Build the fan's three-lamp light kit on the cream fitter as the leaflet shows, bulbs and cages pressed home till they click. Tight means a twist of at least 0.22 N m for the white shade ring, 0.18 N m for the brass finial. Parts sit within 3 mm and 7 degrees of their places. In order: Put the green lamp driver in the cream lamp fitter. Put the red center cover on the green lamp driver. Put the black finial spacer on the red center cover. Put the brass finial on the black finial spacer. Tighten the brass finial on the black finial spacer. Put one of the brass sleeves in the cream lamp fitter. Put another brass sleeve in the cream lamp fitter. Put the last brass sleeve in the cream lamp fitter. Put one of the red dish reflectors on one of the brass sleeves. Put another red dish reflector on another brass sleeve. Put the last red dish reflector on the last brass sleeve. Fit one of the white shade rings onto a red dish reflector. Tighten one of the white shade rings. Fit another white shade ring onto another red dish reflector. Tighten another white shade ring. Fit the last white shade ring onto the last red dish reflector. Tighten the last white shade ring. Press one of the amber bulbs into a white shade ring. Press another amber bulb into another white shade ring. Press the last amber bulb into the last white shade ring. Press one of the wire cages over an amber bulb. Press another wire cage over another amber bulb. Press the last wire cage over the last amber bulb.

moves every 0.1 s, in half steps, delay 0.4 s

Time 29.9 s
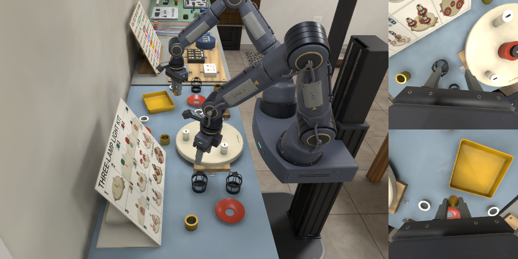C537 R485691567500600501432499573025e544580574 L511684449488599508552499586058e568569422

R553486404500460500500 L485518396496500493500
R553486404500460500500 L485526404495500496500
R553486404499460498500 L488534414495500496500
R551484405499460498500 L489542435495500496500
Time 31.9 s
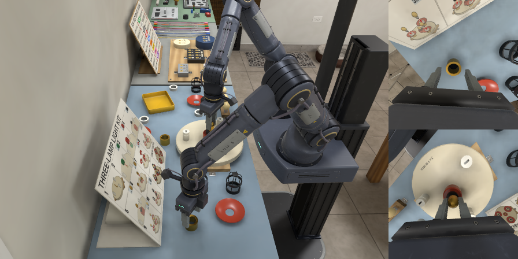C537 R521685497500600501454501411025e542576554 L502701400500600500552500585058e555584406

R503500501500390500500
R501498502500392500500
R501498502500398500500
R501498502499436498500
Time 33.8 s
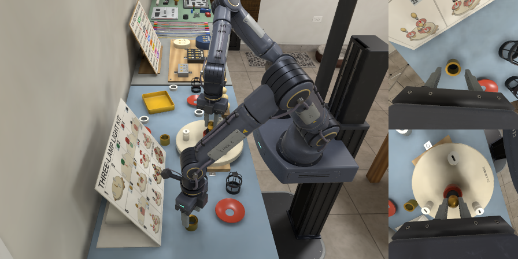C537 R521685498500600500593500463025e533586564 L502701400500600500552500585058e555584406

R501508502
R503506501
R503504501498506501500
R503504501500542500500
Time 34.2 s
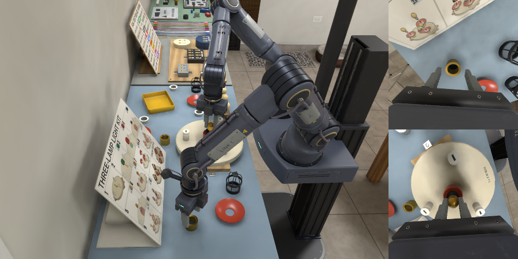C537 R521686498500600500593500463025e533587564 L502701400500600500552500585058e555584406

R503504501500584500500
R503504501500606500500
R504504502500610500500
R504504502500610500500
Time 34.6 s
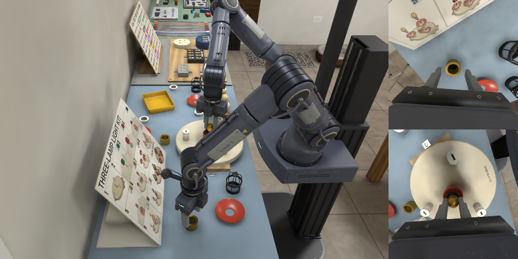C537 R520687498500600500591500459025e532588563 L502700400500600500552500585058e555584406

R506502501500612500500
R504502499500612500500
R504502499500610500500
R504502499500610500500
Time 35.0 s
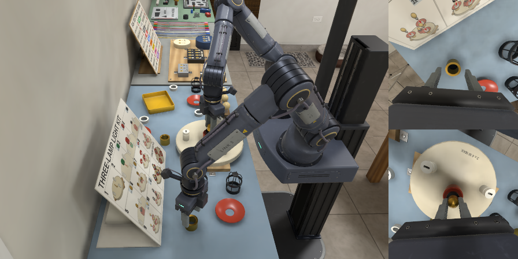C537 R520687498500600500540500409025e536583560 L502701400500600500552500585058e555584406

R504502499500608500500
R504502499500610500500
R505502497500612500500
R505502497500610500500
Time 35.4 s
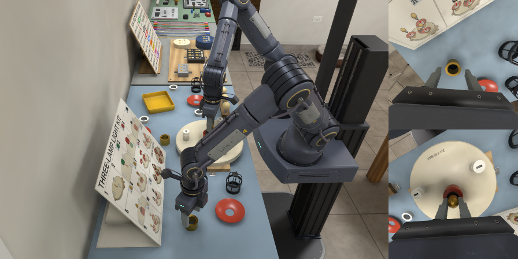C537 R520688498500600500463500407025e540578555 L502700400500600500552500585058e555584406

R505502497500610500500
R503502498500610500500
R502500496498610501500
R502500496498610501500
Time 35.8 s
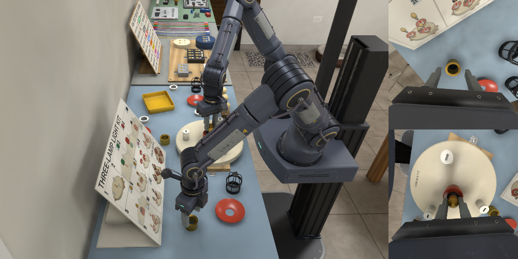C537 R520688498500600500413500451025e544575549 L502700400500600500552500585058e555584406

R502500496498608501500
R502500496498610501500
R502500496498610501500
R501500497498610501500
